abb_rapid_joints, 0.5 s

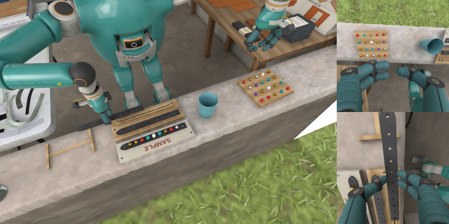R joints 99 78 -65 126 92 -87 -109, 425 -208 69, -2 0 -100, -100 -1 2, 20, tips 0 -20 145, 12 17 146, -12 17 146. L joints 140 96 -92 101 -70 98 -56, 486 367 246, 0 0 -100, 0 -100 0, 14, tips 0 16 130, 12 -15 131, -12 -15 131. Torso joints 334. Base. Camera 901 -101 679, -55 16 -82, 36 93 -5
T_ROB_R: MoveAbsJ [99.1,78.2,-65.4,126.3,91.5,-87.2,-109.1], vmax, fine, tool0;
T_ROB_R: g_MoveTo 20.0;
T_ROB_R: Set_thumb [0.0,-20.2,145.1];
T_ROB_R: Set_index [11.5,16.8,146.4];
T_ROB_R: Set_middle [-11.5,17.0,146.3];
T_ROB_L: MoveAbsJ [139.8,96.1,-92.3,100.7,-69.9,98.5,-55.8], vmax, fine, tool0;
T_ROB_L: g_MoveTo 13.9;
T_ROB_L: Set_thumb [0.0,16.0,129.7];
T_ROB_L: Set_index [11.5,-14.9,130.6];
T_ROB_L: Set_middle [-11.5,-14.9,130.6];
Set_torso [333.7];
Set_base [0.0,0.0,0.0];

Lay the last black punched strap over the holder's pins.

T_ROB_R: MoveAbsJ [105.0,57.5,-68.6,120.8,87.9,-91.2,-93.6], vmax, fine, tool0;
T_ROB_R: g_MoveTo 5.1;
T_ROB_R: Set_thumb [0.0,0.3,136.0];
T_ROB_R: Set_index [11.5,-0.1,139.6];
T_ROB_R: Set_middle [-11.5,0.2,139.5];
T_ROB_L: MoveAbsJ [139.5,96.1,-92.5,100.8,-70.0,98.1,-55.8], vmax, fine, tool0;
T_ROB_L: g_MoveTo 13.5;
T_ROB_L: Set_thumb [0.0,15.9,129.8];
T_ROB_L: Set_index [11.5,-15.6,130.6];
T_ROB_L: Set_middle [-11.5,-15.6,130.6];
Set_torso [336.0];
Set_base [0.1,0.0,0.0];
